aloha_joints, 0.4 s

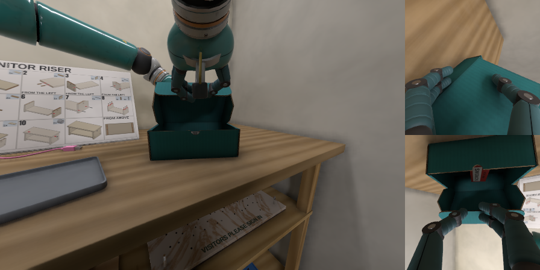R joints 138 41 -97 133 47 -100 35, 496 -14 158, 88 -2 -47, 1 100 -2, 19, tips 0 -18 146, 12 19 147, -12 19 146. L joints 115 47 -84 62 -37 58 -94, 641 -16 105, -2 -76 -66, -46 -58 68, 73, tips 0 45 146, 12 -43 147, -12 -48 147. Torso joints 379. Base. Head -3 13. Camera 188 -4 134, 97 -5 -23, -5 -100 0
[2.002, 0.823, -1.473, 1.084, -0.644, 1.010, -1.632, 0.58, 0.000, 0.045, 0.146, 0.012, -0.043, 0.147, -0.012, -0.048, 0.147, 2.402, 0.713, -1.689, 2.326, 0.816, -1.742, 0.605, 0.15, 0.000, -0.018, 0.146, 0.012, 0.019, 0.147, -0.012, 0.019, 0.146, 0.379, 0.000, 0.000, 0.000, -0.047, 0.229]

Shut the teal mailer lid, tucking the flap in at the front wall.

[2.004, 0.821, -1.475, 1.088, -0.643, 1.011, -1.627, 0.57, 0.000, 0.045, 0.145, 0.012, -0.045, 0.147, -0.012, -0.045, 0.147, 2.388, 0.711, -1.708, 2.314, 0.781, -1.735, 0.604, 0.15, 0.000, -0.017, 0.145, 0.012, 0.019, 0.147, -0.012, 0.018, 0.147, 0.379, 0.000, 0.000, 0.000, -0.047, 0.228]
